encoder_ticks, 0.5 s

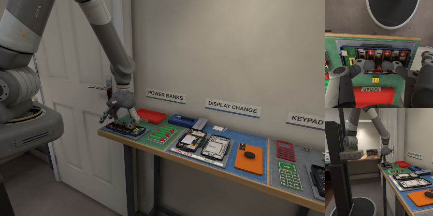R joints 49 21 36 134 -30 36 -104, 418 -92 20, -1 3 -100, -15 99 3, 17, tips 0 -22 157, 30 116 164, 0 18 160, -30 116 164. Torso joints 761. Base. Camera -101 -705 406, 75 56 -35, 61 -79 2
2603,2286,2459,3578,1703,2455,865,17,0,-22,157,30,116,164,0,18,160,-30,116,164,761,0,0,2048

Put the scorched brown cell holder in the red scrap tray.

2627,2266,2491,3519,1729,2547,793,2,0,-7,149,30,101,174,0,-7,145,-30,101,174,761,0,0,2048
